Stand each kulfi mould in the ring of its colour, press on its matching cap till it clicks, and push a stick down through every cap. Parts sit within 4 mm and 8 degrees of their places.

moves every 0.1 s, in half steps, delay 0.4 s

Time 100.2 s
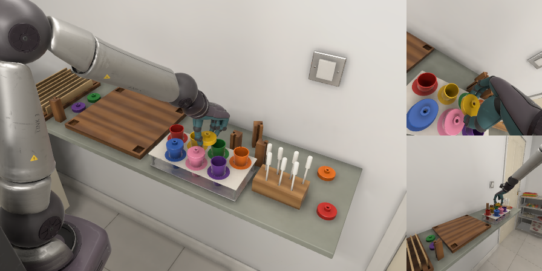C539 R502658446500600500562500579045t515513624i524573625m507574625r490543556l478542551e432555378

R498502502
R500500498502500500500
hold
hold
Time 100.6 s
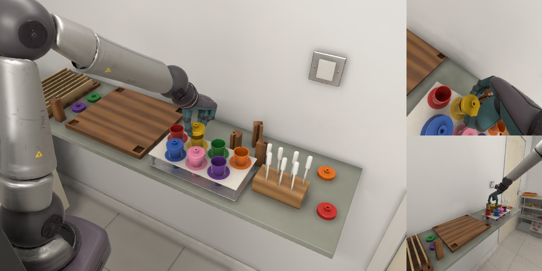C539 R496660456500600500555500583045t515513624i524573625m507574625r490543556l478542551e432556382

R500498498
hold
hold
R502498496
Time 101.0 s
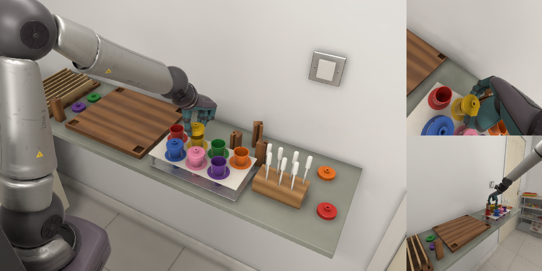C539 R495660456500600500555500584045t515513624i524573625m507574625r490543556l478542551e432556382

hold
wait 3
R500512500
R500524502500500498500
R502532502
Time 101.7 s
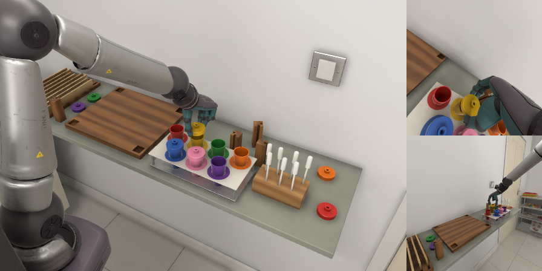C539 R496660456500600500555500584045t515513624i524573625m507574625r490543556l478542551e432556382

R500532500500500498500
R500528498
R500524498
R500516498
hold
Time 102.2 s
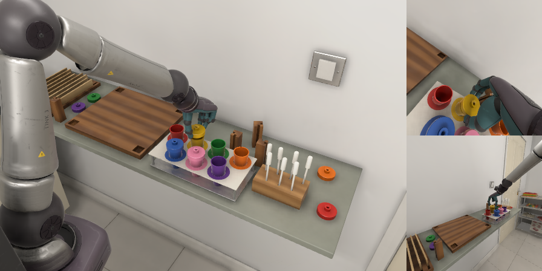C539 R496663457501600500555499584045t515513624i524573625m507574625r490543556l478542551e434557383

hold
hold
R500498498t501507500i499496500m500496499
Rt500502500i500499500m500499500
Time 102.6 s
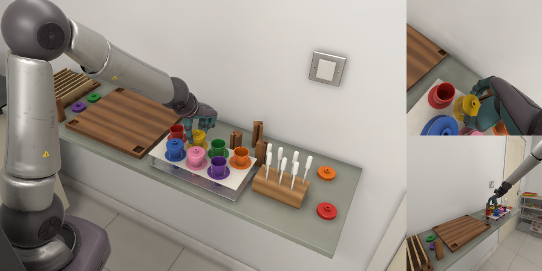C539 R496668457501600500555499584045t515513624i524573625m507574625r490543556l478542551e437558385

Rt500499500i500501500m500501500
R500494498t500497500i500503500m500503500
R500480498t500495500i500505500m500505500
R502464502502500498500t500489500i500514500m500514500r500498504l500499502
R510452517509500495500t500494500i500512500r500499504l501498505
R521450532517500492500t500498500r500498507l500499504
R526464539519500490500
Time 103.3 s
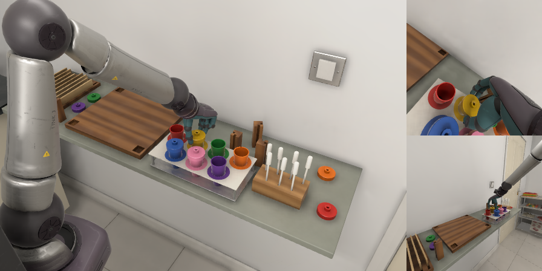C539 R496668457501600500555499584049t515511624i524575625m507575625r490543556l478542551e437558385

R525484533517500492500r500500503l500500502
R516502522t500501500r500500502
R507512509r500500502l500500502
R502518502r500500502l500500502
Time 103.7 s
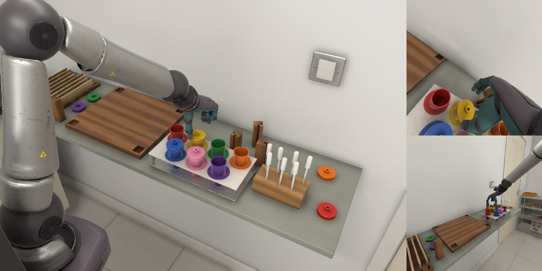C539 R498661460504600504555494584069t515504624i524588625m507588625r490541561l478540555e435557383

R500524498
R500528498r500500501
R498536498l501499501
hold
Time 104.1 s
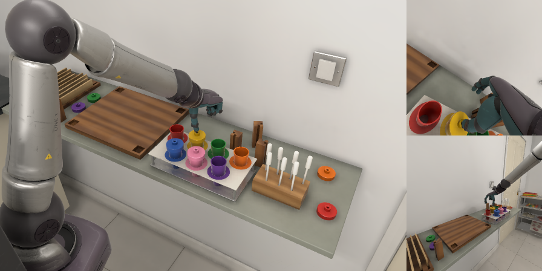C539 R501660465507599511554487583068t515505624i524588625m507589625r490540564l478540557e440558382

R496530502
R495506506t497500501
R495484506
R500478504
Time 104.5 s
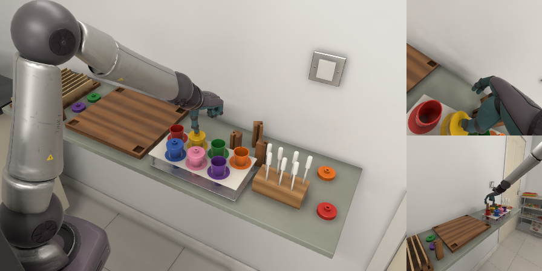C539 R501661464507599511555487583068t517505624i524588625m507589625r490541566l478540559e442558382

R500478502t498500500
Rt500500499
Rt501500500
hold
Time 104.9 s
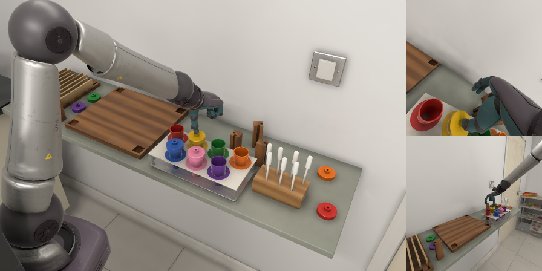C539 R501661464506599510555489583068t515506624i524588625m507589625r490540566l479539560e440558383

hold
hold
hold
R513486495e491500505
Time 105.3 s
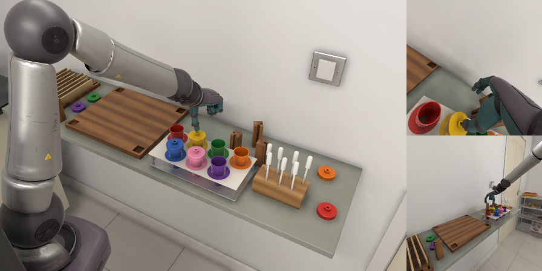C539 R501659465507599511554487583068t514506624i524588625m507589625r490540566l479539560e439557382

R531476489500502500500
R564482480500506500500
R597498472498508502500
R622514464496512504500
R633518461496514504500
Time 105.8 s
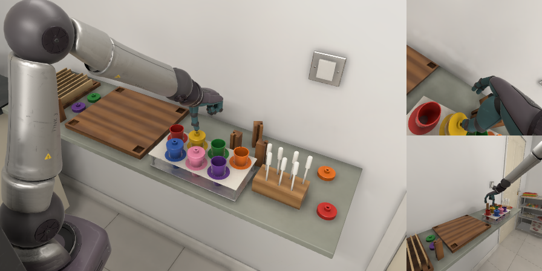C539 R501658465507599511554486583068t515505625i524588625m507589625r490540566l479539560e439557382

R635520459496516504500
R637520459496518504500
R637520459496518504500
R637522459496520504500
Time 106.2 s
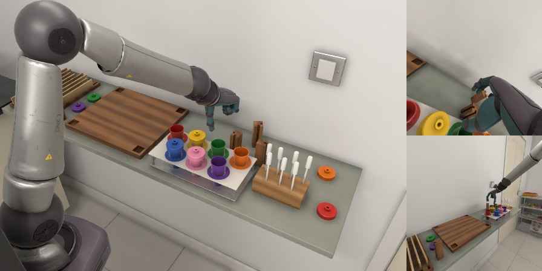C539 R515657461507599510558488581068t515505625i524588625m507589625r490540566l479539560e443559384

R635522459496520504500
R635522461496520504500
R637520459496520504500
R635520461496518504500
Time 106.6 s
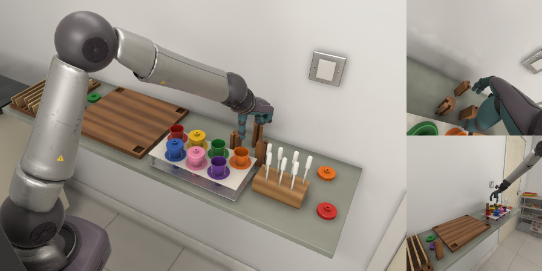C539 R535660455505600507565491576068t515505625i524588625m507589625r490540566l479539560e455566390

R635522459496518502500
R631528461498516502500e585602517
R616548465498514502500
R595568473498510502500
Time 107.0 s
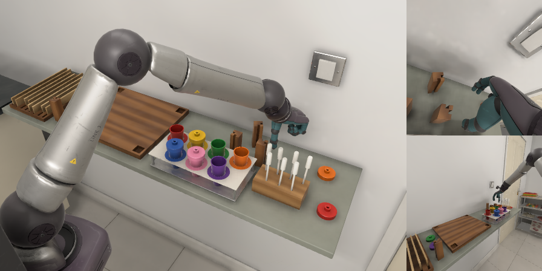C539 R561665448503600503574496567068t515505625i524588625m507589625r490540566l479539560e467576396

R562574482
R533566489
R513542495
R502520498
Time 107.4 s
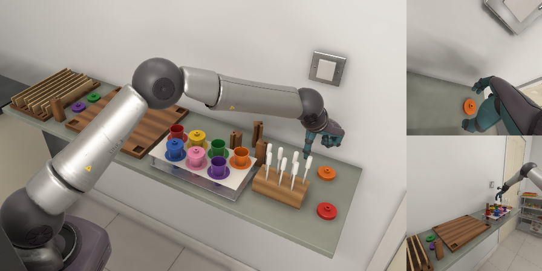C539 R583670441501600501580499560068t515505625i524588625m507589625r490540566l479539560e481592398

hold
hold
hold
hold
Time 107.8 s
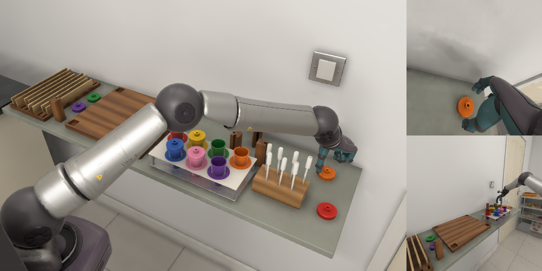C539 R591680439500600500581500558068t515505625i524588625m507589625r490540566l479539560e489604398

hold
R496498498
hold
hold
R496496500
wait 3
R496514498t500504500i500495500m500495500
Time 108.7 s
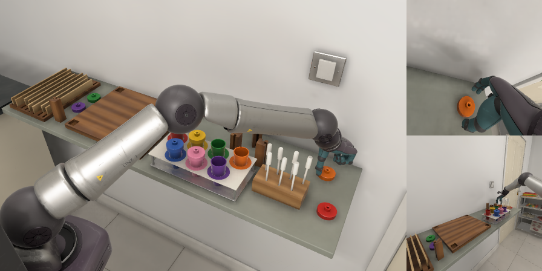C539 R591682439500600500582500558068t515505625i524588625m507589625r490540566l479539560e489605398

R496528496500502500500
R496536496i500495500m500495500
R498530498t500503500i500495500m500495500
R498518498t500503500i500495500m500495500
Rt500503500i500495500m500495500
Rt500504500i500495500m500495500
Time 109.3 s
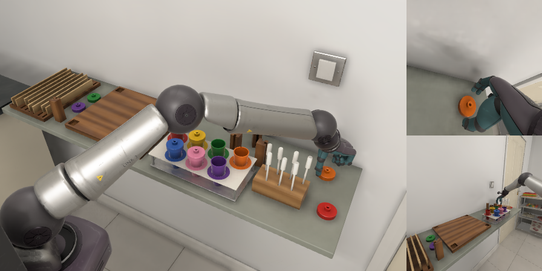C539 R591684439500600500582500558062t515508625i524584625m507585625r490540566l479539560e489605398

Rt500504500i500495500m500495500
Rt500504500i500495500m500495500
R498494500t500499500i500499500m500495500
R498476500t500504500i499499500m500499500
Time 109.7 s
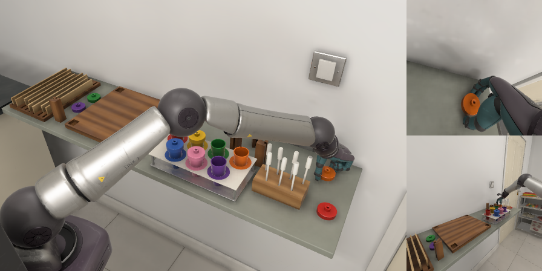C539 R591688439500600500582500557053t515511625i524579625m507579625r490540566l479539560e490607398

R498452500t500509499i499497499m500498499r500500497l500500498
R496420500t501511499i499496499l501500497
R494394497t500510499i500494499m499495499r500500497
R490374499r500500497l501501497
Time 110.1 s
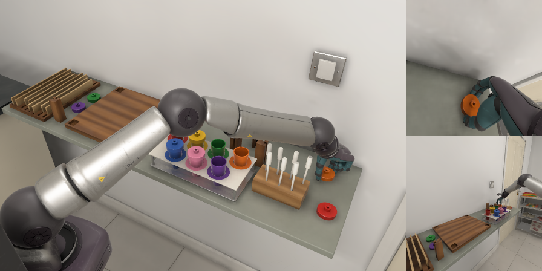C539 R591688439500600500582500557047t515512625i524575626m507574626r490540566l479539560e490607398

R478368498r500500497
R452378497r500500497l500500498
R424394498r500500497l500500498
R396424498e407398505
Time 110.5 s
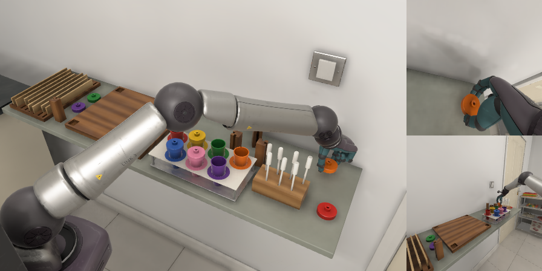C539 R591678439500600500582500557045t515514625i524575625m506575625r490540563l479539557e488602398

R378450498r500501497l500501498
R366470497
R362480496
R360486496r499501499l500501499
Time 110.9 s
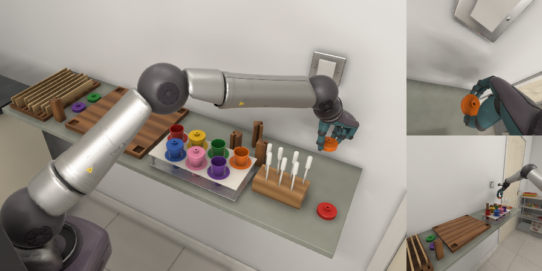C539 R585657439500600500582499557045t515514625i524574625m506574626r490540560l479540554e480590397

R360488496
R360490498
R364496496m501496499r500501499
R376520498
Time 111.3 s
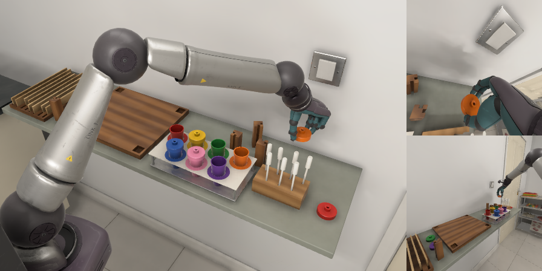C539 R564651439501600501582499557045t515514625i524574625m506574626r490541557l479541552e462573396

R396546496
R430560497
R462560496
R484542498
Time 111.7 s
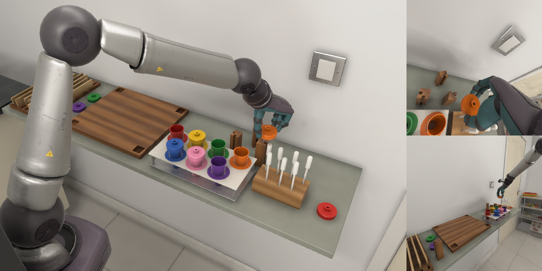C539 R541649439501600501582499557045t515514625i524574625m506574626r490542556l478542551e445562391

hold
hold
hold
hold
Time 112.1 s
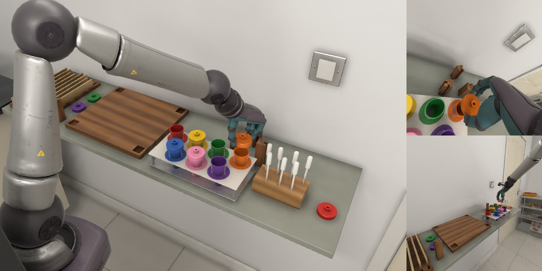C539 R527657439501600500582499557045t515514625i524574625m507574626r490542556l478542551e438560388

hold
hold
R502498496
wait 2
Rt501510499r500501500
hold
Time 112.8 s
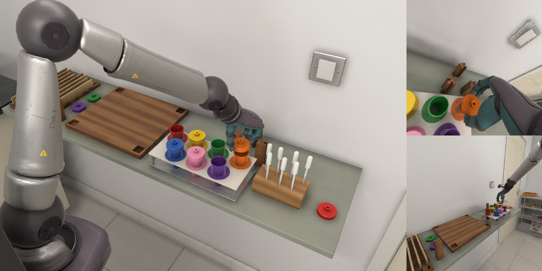C539 R527660439500600500582500557045t515514625i524574625m507574626r490542556l478542551e439560389

hold
R500516500500500502500
R502532500
R502542500
R502538498500500502500
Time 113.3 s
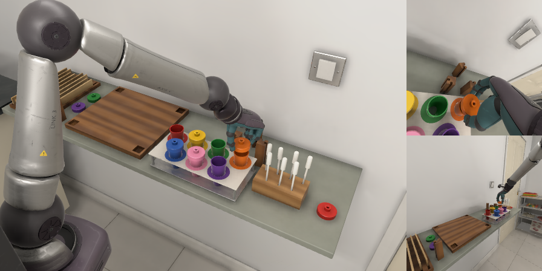C539 R527660439500600500582500557045t515514625i524574625m507574626r490543556l478542551e440560389

R500526498
hold
hold
hold
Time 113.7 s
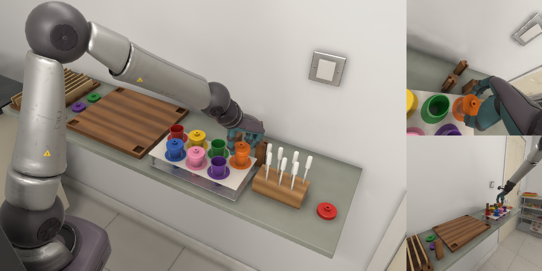C539 R528665439499600500582501557045t515514625i524574625m507574626r490543556l478542551e442561390

R498500498
hold
hold
R496500498
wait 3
Rt501507499i499496500
Rt500502500i500499500m500499500
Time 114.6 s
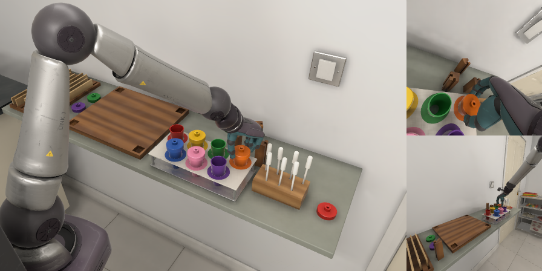C539 R528668439499600500582501557045t515514625i524574625m507574625r490543556l478542551e444562391

R500498498t500499500i500501500m500501500
R500496498t500497500i500503500m500503500
R500480498t500495500i500505500m500505500
R504462502502500498500t500489500i500513500m500514500r500498503l500499501
R517450512507500489500t500493500m500512500r500499503l500498505
R532450521512500479500t500497500m499507500r500498506l500499504
R538466526512500479500r500500504l500499503
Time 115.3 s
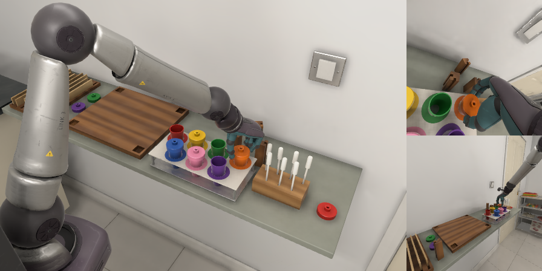C539 R528668439499600500582501557048t515512625i524576625m507576626r490543556l478542551e444562391

R534486523512500483500t500501500r500500502l501500502
R523502514r500500502
R511512507505500494500l500500502
R502518500r500500502l500500502
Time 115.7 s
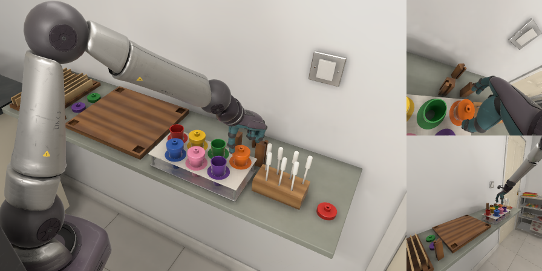C539 R530661441504600503582495557069t515504625i524588626m507588626r490541560l478540555e442561389

R498524498r500500502
R498530498l501500501
R498538498r500499501
Rr500499501l500499501
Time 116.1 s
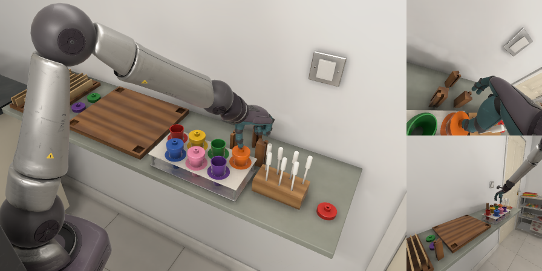C539 R535660444510599507581487557068t515505625i524589625m506588626r490541563l479540557e446561388

R496532500t499501500
R496510502
R496486502
R498480504t498500501
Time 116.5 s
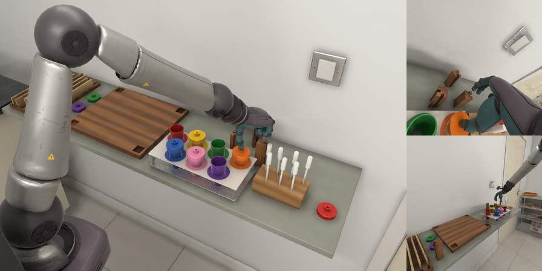C539 R535661444511599508581486556069t516505624i524589625m506588626r490541565l479540559e447562388

hold
hold
hold
Rt501499500
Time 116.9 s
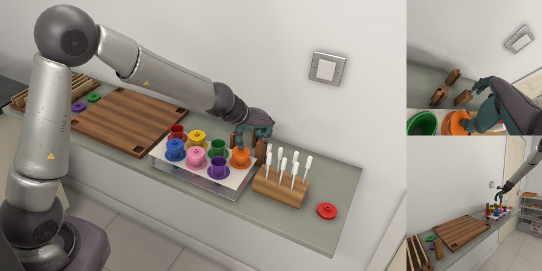C539 R535661444509599507581488557067t516506624i524589625m506588626r490540566l478539559e446562389

hold
hold
R503476494
R511454487e478494504
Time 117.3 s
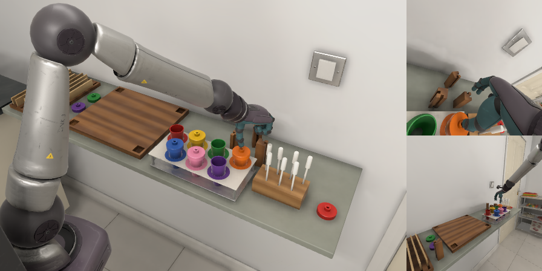C539 R535659444511599508581486557068t514506625i524589625m506588626r490540566l478539559e445561388

R535440467500504502500e484496502
R562444444498510504500e504502502
R588462424497514506500e530510503
R603480412497518506500e550518505
R610492404495520508500
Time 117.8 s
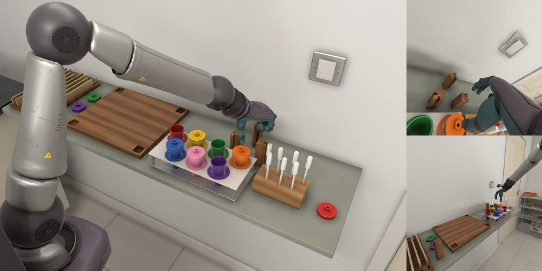C539 R536656444511599508581486557068t515505625i524589625m506588626r490540566l478539560e444561387

R612496405495522508500
R612498403495524508500
R610502404497524508500
R606518406497522508500
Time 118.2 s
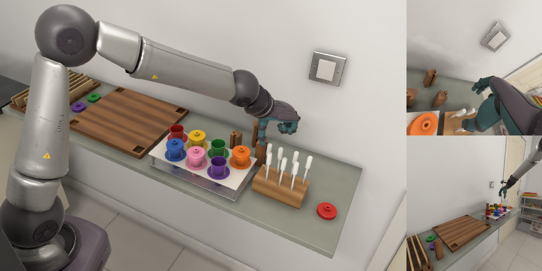C539 R548649433509599506585489551068t515505625i524589625m506588626r490540566l478539560e447562388

R599540413497520508500
R577576431497518506500
R555604451498516504500
R529626473498510502500
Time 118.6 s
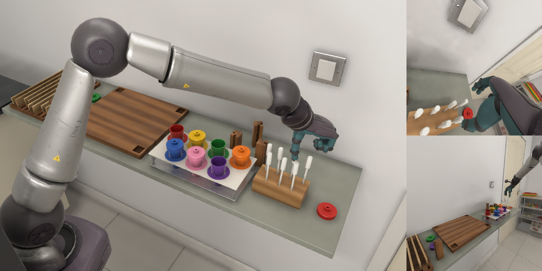C539 R569649416504600502592495538068t515505625i524589625m506588626r490540566l478539560e459568390

R511628487
R501612494
R496586496
R496550498
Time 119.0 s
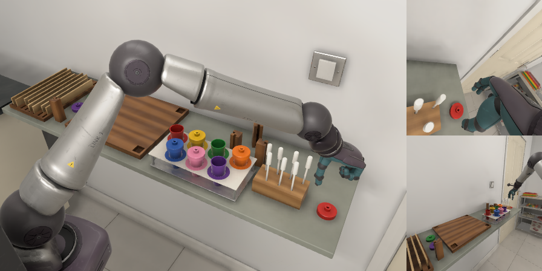C539 R581660405500600501595499530068t515505625i524589625m506588626r490540566l478539560e473578391

R496524498
hold
hold
R498498500
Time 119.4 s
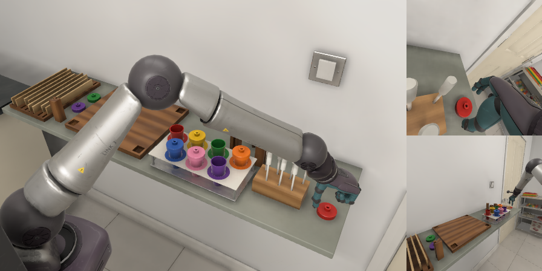C539 R583680404500600500596500528068t515505625i524589625m506588626r490540566l478539560e480585390

hold
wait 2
R498496500
hold
hold
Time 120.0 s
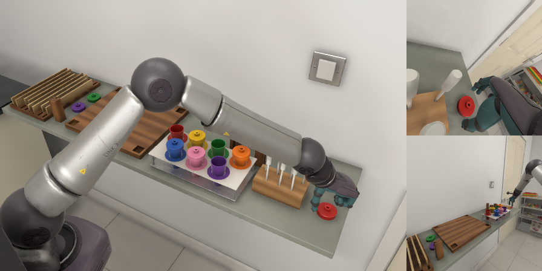C539 R583682404500600500596500528068t515505625i524589625m506588626r490540566l478539560e481586390

R496496498
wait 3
R496514498500502500500t500502500i499495500m500495500
R496528498
R496534498i500495500m500495500
R498530498t500502500i500495500m500495500
R496518500t500502500i500495500m500495500
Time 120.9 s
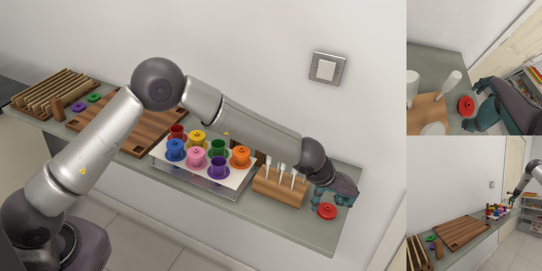C539 R583682404500600500596500528068t515505625i524588625m506588626r490540566l478539560e481586390

Rt500502500i500495500m500494500
Rt500503500i500495500m500494500
Ri500495500m500494500
Rt500503500i500495500m500494500
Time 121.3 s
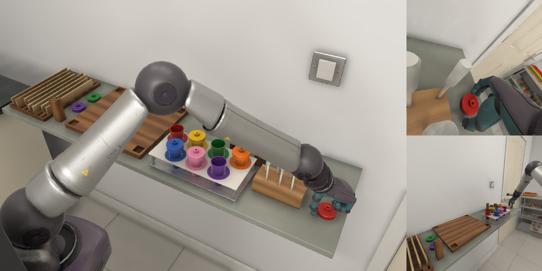C539 R583688404500600500596500527059t515507625i524581625m506581626r490540566l478539560e482588390

R498494498t500503500i500495500m500494500
R498476498t500500499i500495500m500494500
R498452498t500501499i500499499m500498499e483486510
R498420500t500507499i500499499m500498498r500500499l501501499
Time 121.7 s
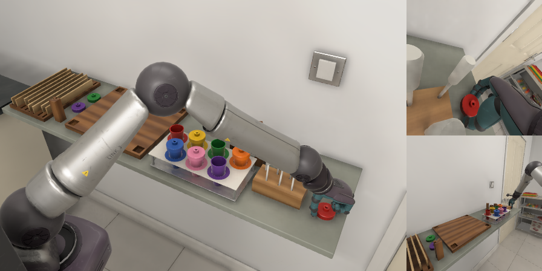C539 R583688404500600500596500527049t515510625i524575626m506574626r490540566l478539560e483588390

R498394500t500512499i500498499m500497498r500500497l501501497
R498374500t500511500
R494366501500496500500i499495500m500494499r500500497l501500497
R479368508500494502500r500500497
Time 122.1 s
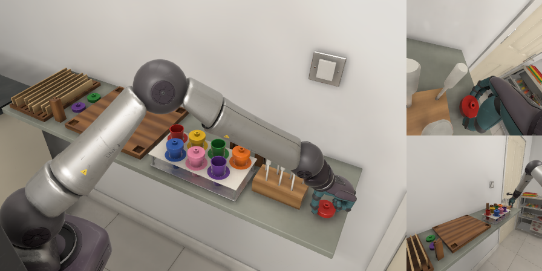C539 R583684404500600500596500527047t515509624i524572625m506570626r490540566l478539559e482587390

R460378520500490502500r500500497l500500498
R430406537500488500500r500500497l500500498
R406434551500486500500
R389468561500486500500t500510499i500496499r500501497l500501498
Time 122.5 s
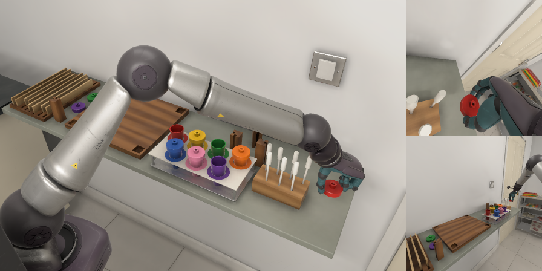C539 R583667404500600500596500527045t515512624i524572625m506571625r490540563l479539556e475581391

R383488567500484500500
R381502568500484500500
R379506568500482502500r499501499l500501499
R379506568500482502500e424468494
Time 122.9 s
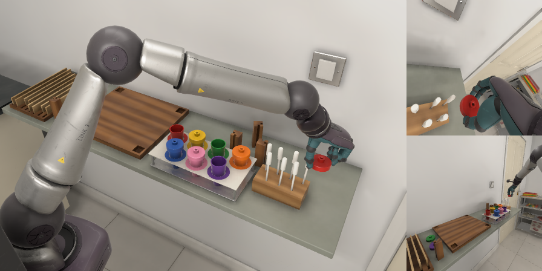C539 R571649411500600500594500534045t515511624i523572626m506570626r491540559l479540554e464571391

R381506568500480502500e427472491
R381506568500480500500r500501499l500501499e431474489
R381506566500480500500
R381506568500480500500
